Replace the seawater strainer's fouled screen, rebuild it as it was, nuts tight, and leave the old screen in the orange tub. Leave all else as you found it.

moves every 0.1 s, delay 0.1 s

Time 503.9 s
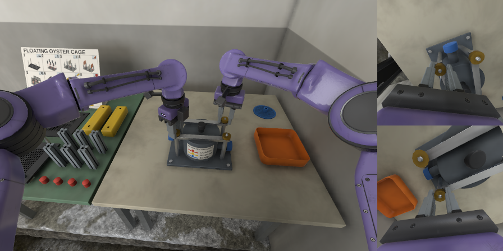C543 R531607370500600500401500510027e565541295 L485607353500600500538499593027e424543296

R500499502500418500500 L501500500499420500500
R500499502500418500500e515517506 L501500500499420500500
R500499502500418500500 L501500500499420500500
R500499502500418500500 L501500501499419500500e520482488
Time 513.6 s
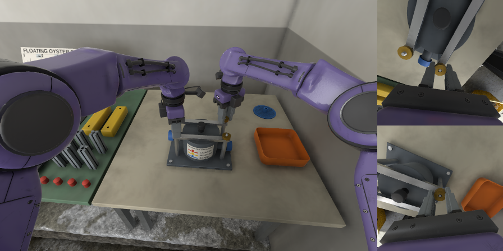C543 R531606370500600500588500548027e559538293 L485606353500600500520500402027e454525280

hold
hold
hold
hold
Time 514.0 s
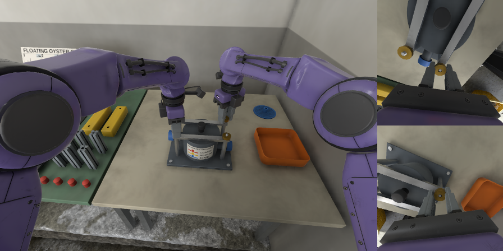C543 R531606370500600500588500548027e555536292 L485606353500600500520500402027e454525280

hold
R500494500 L500494500
R500486500 L500488500500501500500
R500472498501507501500 L498478500500506500500
R500460494501515501500 L495472498500512500500
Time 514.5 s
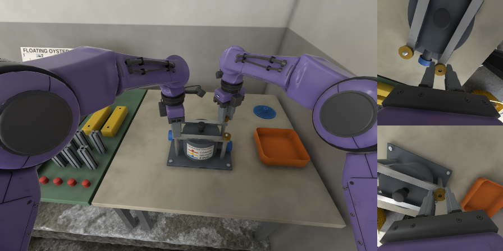C543 R531604370500600500588500547027e555535291 L485604353500600500520500402027e454524279

R499455482500529500500 L486477493500523500500
R498458467499541500500e493465467 L476489487500534500500
R496473451499554500500e488456453 L467507482500549500500
R495490439499564500500e483454443 L462519480500562500500e451490497
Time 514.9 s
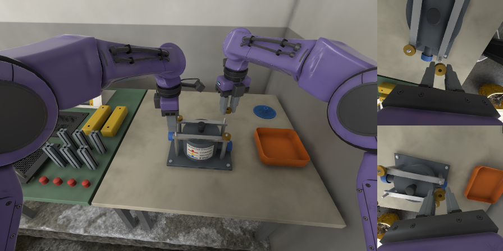C543 R530590364500600501599500517027e553525281 L480598351500600500493500400027e446520276

R495509435499571500500e476460442 L462528480500570500500e445496501
R497524437499575500500e476470447 L464531481500574500500e443502505
R498537443499577500500e483480459 L466533483500575500500
R499546449499578500500e492487471 L468534484500576500500
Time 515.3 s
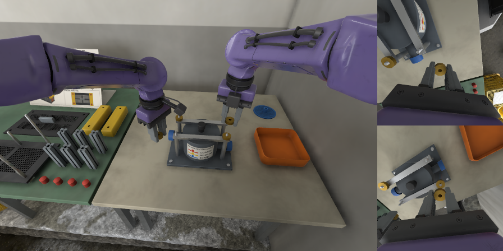C543 R529593345500600501583501444027e546514264 L468606345500600500427500432027e429520277

R499553455499578500500e497493483 L470535485500576500500
R499558461499577500500e501497495 L471536485500576500500
R498562468499575500500e500503506 L470538485500575500500
R498565475500570501500e497508516 L470540485500572500500
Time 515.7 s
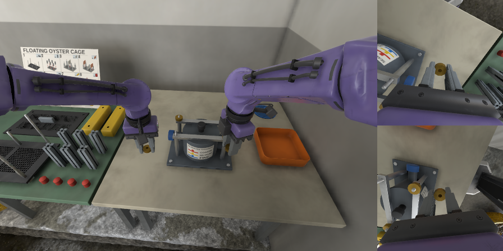C543 R528609331500600501511501401027e546512261 L458618340500600500400500509027e411527280

R499563482500561501500e493512521 L472541486500566500500
R499557488500550500500e493514525 L476540488500558500500
R500548493500536500500 L483537491500544500500
R500539497500524500500 L489532494500530500500
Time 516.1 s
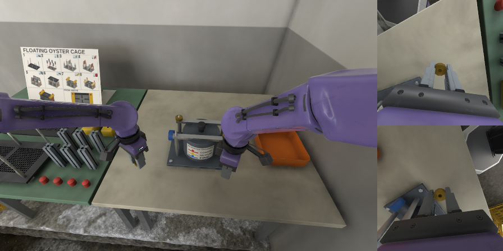C543 R528629325500600500447500415027e544516268 L450631335500600500431500573027e399537281

R500528499 L495525497
R500518500500506500500 L498517499501507500500
R500509500
hold
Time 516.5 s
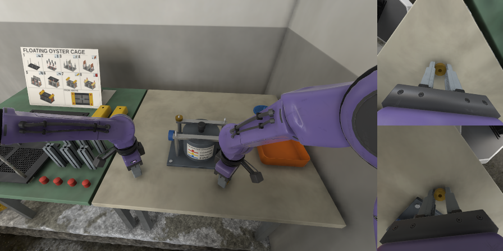C543 R528639325500600500435500424027e542520272 L448639334500600500447500585027e397541283

hold
hold
R500502500500500500519 L500502499499500500519
hold
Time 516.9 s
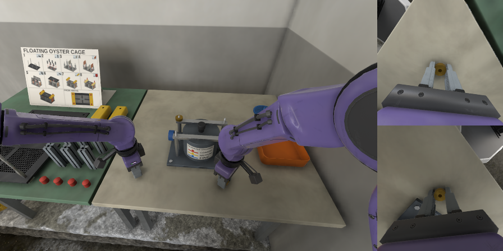C543 R528639325500600500434500425032e541520273 L448639335500600500447500585027e397541283

hold
R500500500
L500502499500500500500
hold
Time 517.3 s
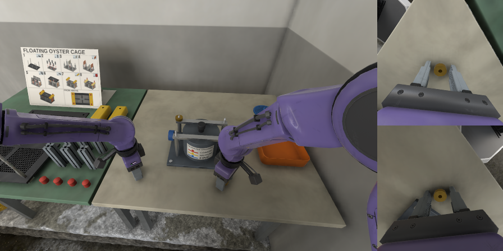C543 R528640325500600500434500425046e541520273 L448640334500600500447500585046e397541283

R500496500 L500496500
R500491500 L500491500
R500481500500505500500 L501480501500505500500
R500469500500514500500e509487482 L503467502500514500500
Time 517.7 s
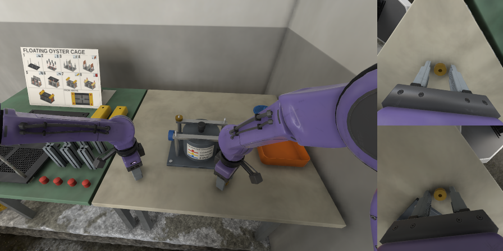C543 R528637325500600500434500425046e542519271 L448638334500600500448500585046e397540282

R500458500500530500500e510484476 L508455508500531500500
R501451502500549500500e510483473 L516448516500549500500
R501450504500563500500e508485474 L524448524500563500500
R501453506500571501500e508488478 L529454530500571500500
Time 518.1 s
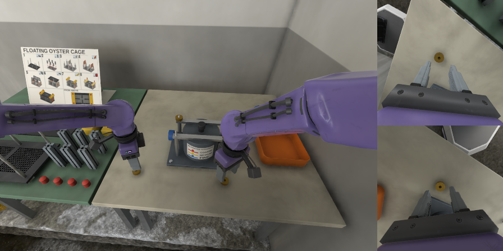C543 R528623325500600501408500461046e545513263 L452622339500600500490500599046e397539282

R501456508500574501500e507491483 L532461533500575500500
R501459510499575501500e505493487 L534467534500576500500
R501461513499575500500e502496493 L536472535501577500500
R500463517499575500500e500499497 L537476535501577499500
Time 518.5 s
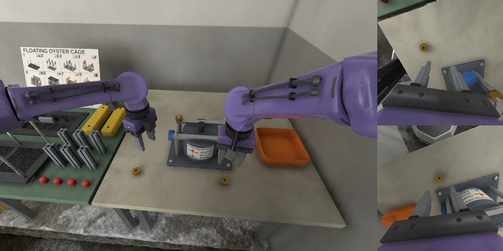C543 R528609328500600501408499540046e546511258 L462610349500600499567501574046e404544290

R501466523500575500500e500502504 L538479537501577499500
R501471529500575500500e498505511 L539481539500577499500
R502479536500574500500e495510521 L542483542500575500500
R502490543500573501500e494516530 L545485545501573500500
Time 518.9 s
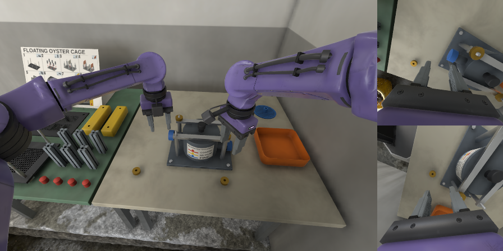C543 R529599337500600500468500595046e546512261 L474603362500600499600500499046e419551299

R502500542500565501500e491519532 L542490541501563500500
R502508535500551500500e490518528 L534496533501547499500
R501510523500534500500 L523500521501530500500
R499507511
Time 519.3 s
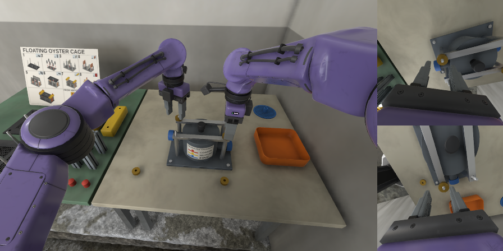C543 R529600348500600500529501596046e542518270 L486601373500600499582499443046e441559303

L505500504501506500500
R499501500501502500500
R500500500
L500500501
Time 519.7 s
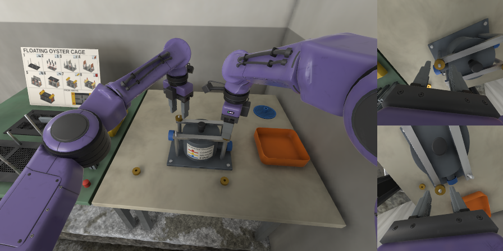C543 R529601349500600500535500594046e542518271 L487601374500600499579499439046e445560303

hold
hold
R500505500 L499505500
R500510500 L499510500
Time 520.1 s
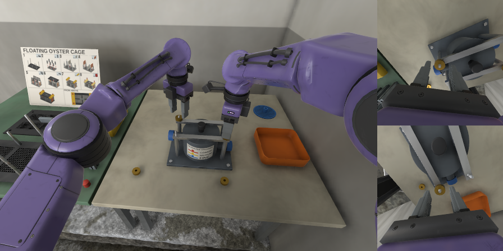C543 R529601349500600500535500594046e542518271 L487601374500600499579499439046e445560303

R500516500 L499515500
R500517500e503504506 L499517500
R500515500e506503506 L499515500
R500511499e508502505 L499511500
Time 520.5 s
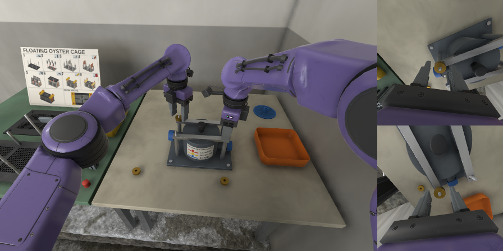C543 R529606349500600500535500594046e543519273 L487606374500600499579499439046e443561303

Re506501503
R500503499500500500460 L500503500501500500460
R500501500500500500460 L500501500501500500460
R500500500500500500460 L500500500500500500460
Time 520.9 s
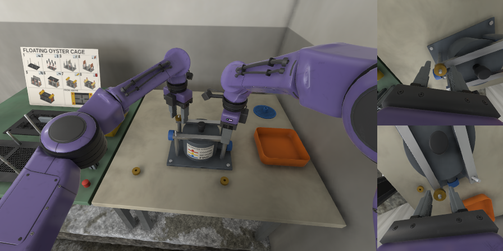C543 R529608349500600500535500594028e544520273 L487608374500600500579500439029e442562304

L499500500500500500490
R500500500500499500500 L499500500500499500490
R500500500500493500500 L499500500500493500490
R500500500500482500500 L499500500500482500500
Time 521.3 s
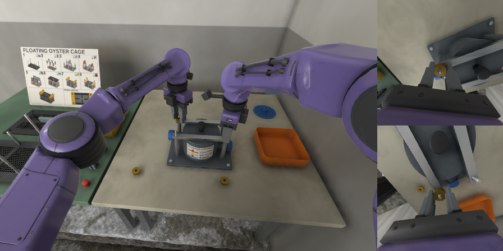C543 R529608349500600500534500594028e544520273 L487608374501600500580500440028e442562304

R500500500500461500500 L500500500500461500500
R500500500500442500500 L500500500500442500500
R500500500500429500500 L500499500500428500500
R500500500500423500500e536503510 L500499500499422500500e504493498
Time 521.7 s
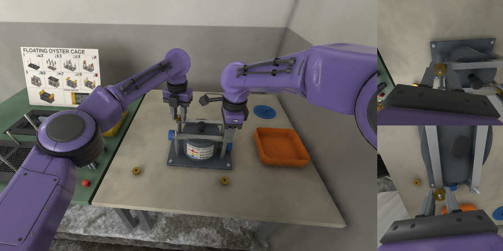C543 R529608349500600500482500598028e550520275 L487608374500600500599500488027e442559303

R500500500500420500500 L500499500499420500500
R500500500500419500500 L500499500499420500500
R500500500499419500500 L500499500499420500500
R500500500499420500500e536514513 L500499500499419500500
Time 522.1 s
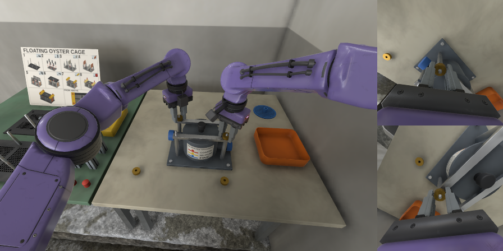C543 R529608349500600501412500548028e561522278 L487608374500600500572500569027e443557302

R500500500499420500500 L500499501500419500500e506494498
R500500500500420500500 L500499501500419500500
R500500500500419501500 L501499501499419500500
R500500500499419500500 L501499501499419500500
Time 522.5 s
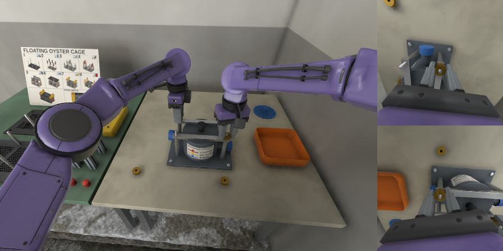C543 R529607349500600501408501462028e572527282 L487608374500600500491500600027e444554302

R500500501499419500500e528523512 L501500501499419500500
R500500501499420500500 L500499501500419500500
R500500500499420500500 L500499501500419500500e506494498
R500500500499420500500 L500500501500419500500
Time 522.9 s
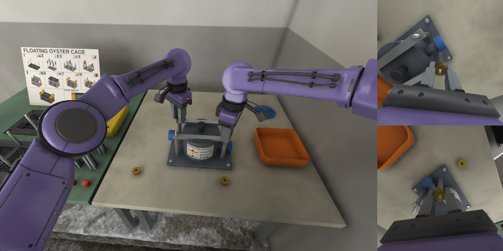C543 R529608350500600501472501404027e581534286 L487608374500600500417500556027e446552300

R500500500499419500500e519527511 L500500501500419500500
R500500500499419500500 L500500501500419500500
R500500500499419500500 L500500501500419500500
R500500500499420500500e513526509 L500500502500419500500
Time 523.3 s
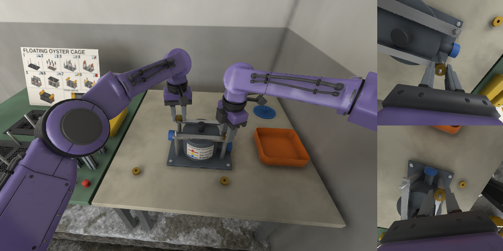C543 R529608349500600501557500418027e586542289 L487608374500600500405500470027e449550299

R500500500500420500500 L500500502500419500500
R500500500500420500500 L500500501500419500500
R500500500500419500500e508526508 L500500501500420500500
R500500500500423499500 L500500501500424500500
